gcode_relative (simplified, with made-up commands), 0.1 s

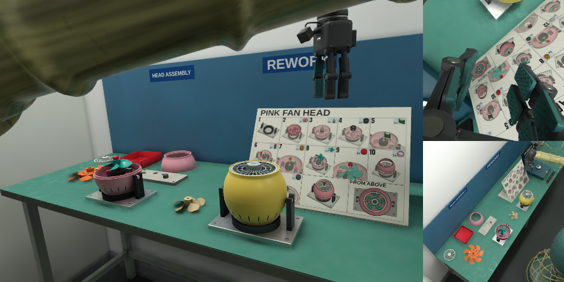R 734 -554 325, 0 0 -100, 88 48 0, 50. Base. Camera 26 -609 366, 86 46 -21, 46 -89 -7

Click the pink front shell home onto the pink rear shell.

M100 (base) 5.0 0.1 2.8
